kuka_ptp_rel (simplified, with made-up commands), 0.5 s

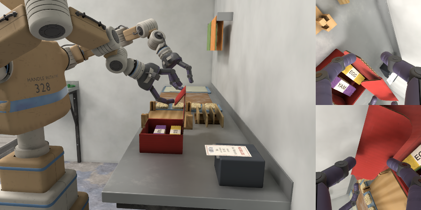R joints 120 17 -113 103 -33 -29 -39, 573 -20 204, 76 44 -47, -41 -24 -88, 48, tips 0 -27 146, 0 37 148. L joints 116 26 -98 77 -59 4 -64, 610 154 206, 56 -33 -76, 66 -38 65, 38, tips 0 27 147, 0 -27 147. Torso joints 391. Base. Camera 605 -933 343, -10 97 -21, 99 10 0

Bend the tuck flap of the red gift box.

R: PTP_REL {A1 6.73, A2 -3.71, A3 4.86, A4 -6.81, A5 -12.57, A6 16.42, A7 5.47}
R: GRIP(38.7)
R: SET_index({index_x 0.0, index_y -11.6, index_z -2.4})
L: PTP_REL {A1 -2.46, A2 -4.31, A3 -1.62, A4 -7.47, A5 1.52, A6 1.85, A7 -2.96}
L: GRIP(38.1)
